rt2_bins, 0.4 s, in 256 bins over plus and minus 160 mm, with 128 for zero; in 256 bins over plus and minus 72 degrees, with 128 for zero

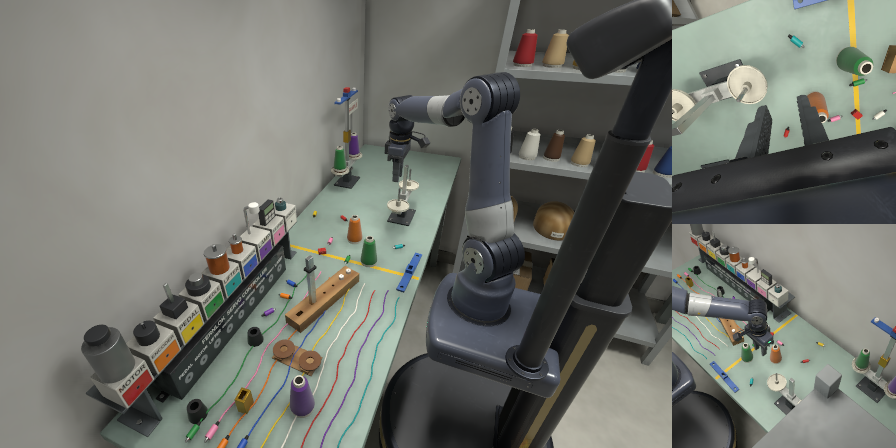R 381 -291 268, 0 -1 -100, -1 100 -1, 31. Base. Camera 125 785 830, 34 -75 -57, -92 -40 -2

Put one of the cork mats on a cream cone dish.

0 129 202 139 128 129 128 96 128 128 128
